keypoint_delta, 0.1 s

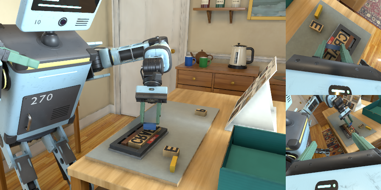R -306 96 624, 59 41 69, 73 9 -68, 110. L 28 330 783, -6 79 -61, -99 0 10, 43. Base. Camera 426, 0 29 96, 100 -1 0

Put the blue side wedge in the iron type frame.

R500500500500500500500500500 L492503463478500520451500498 B500500500
